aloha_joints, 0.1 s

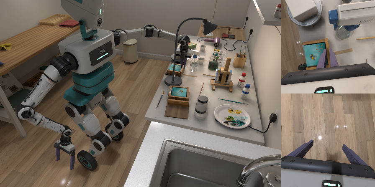R joints -27 53 -52 94 -4 -54 -20, 48 -427 430, 0 -34 -94, -100 0 0, 128. L joints 80 70 -84 71 -106 88 100, 466 598 815, -3 24 -97, 99 14 0, 12. Torso joints 285. Base. Camera 963 -838 1651, -43 67 -60, 85 53 -2
[1.396, 1.213, -1.465, 1.246, -1.855, 1.541, 1.751, 0.09, -0.476, 0.929, -0.905, 1.634, -0.066, -0.950, -0.350, 1.00, 0.285, 0.000, 0.000, 0.000]

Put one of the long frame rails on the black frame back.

[1.392, 1.212, -1.466, 1.244, -1.855, 1.536, 1.751, 0.00, -0.476, 0.929, -0.905, 1.634, -0.066, -0.949, -0.350, 1.00, 0.285, 0.000, 0.000, 0.000]
